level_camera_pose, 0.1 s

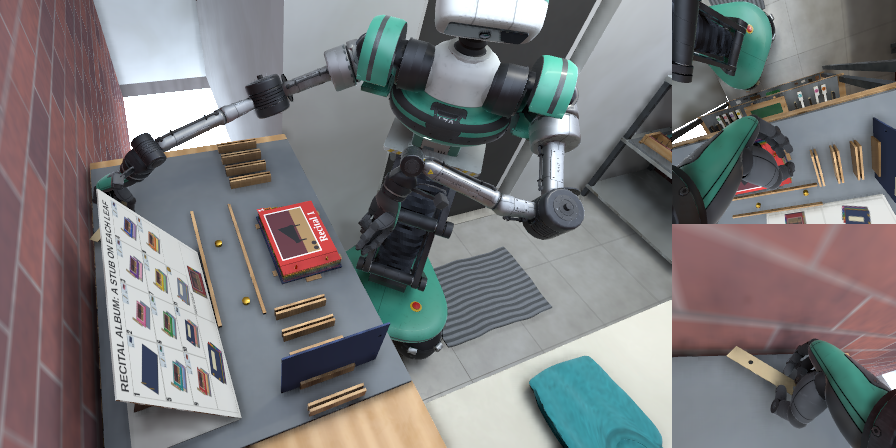R -472 829 725, -3 98 -19, -98 1 19, 8, tips 18 29 107, 18 62 108, 6 44 64, -9 41 57, -21 40 52. L 140 734 598, -65 47 -60, -32 -88 -36, 12, tips 15 -34 124, 23 -60 125, 6 -60 125, -10 -41 66, -21 -39 60. Base. Camera 868, 8 74 67, 99 -11 0
R382707431497598481402501519008t500500500i500500500m500500500r500500500l500500500 L535683400435547440468412464012t500500500i500500500m500500500r500500500l500500500 B500500500

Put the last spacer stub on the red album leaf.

R388695432500599487401502511000t499502498i501495498m500500499r499501499l500501500 L535683399435547440469412464012i499500500m500501500
